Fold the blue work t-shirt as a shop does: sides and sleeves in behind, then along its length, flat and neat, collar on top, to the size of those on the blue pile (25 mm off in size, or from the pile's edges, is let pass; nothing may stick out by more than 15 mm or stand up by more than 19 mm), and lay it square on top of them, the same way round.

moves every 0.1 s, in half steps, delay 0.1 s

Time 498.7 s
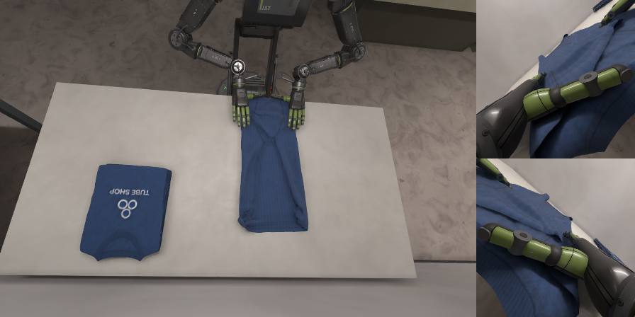C571 R528747384504592461510461409096t623503533i526641599m505654601r483641602l462623585e453706455 L587746384495592461509539592096t623497533i527357597m504346601r482355597l462377585e662706458

R500474500 L500472500
R500466500e495488485 L501464498t500501499
R499458497r500502497 L501456498501502498500
R499452497500498500500r500502497 L499452497
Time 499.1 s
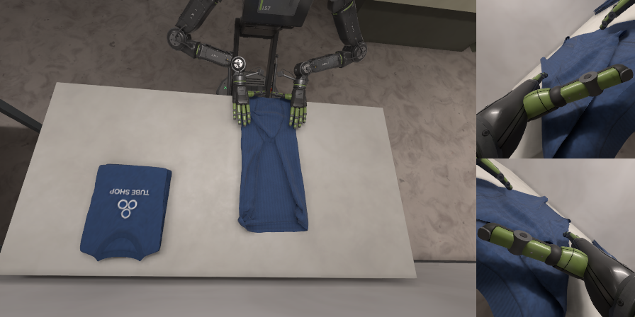C571 R528739383504592461510461409096t623503533i526641599m505654601r482643600l462623585e452704453 L587738383496592461510539592096t623495534i527357597m505347602r482355597l462377585e663704456

R499446491500496500500 L500446489500504500500
R498444482502494501500r500502497 L501442479500506500500e512470472
R497438467502492501500 L503438467500508500500e512464466
R494434456500492500500 L505436455502508501500e509464463
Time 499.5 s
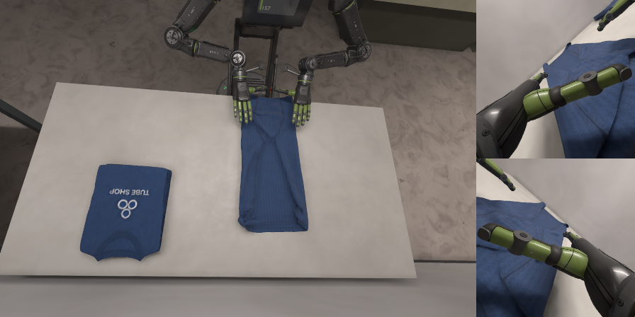C571 R528728379505592462514462409096t623503533i526641599m505654602r483642601l462623585e450698448 L587727379495592462514539591096t623495534i527357597m505347602r482355597l462377585e665698450

R493434447500492500500r500502497 L507436445502508501500e505464462
R492432438500492500500 L507434439500508500500e501462460
R492432433500492500500 L508436435500506500500e499464461
R494436434500494500500r500503497 L508440435499506502500e494464462
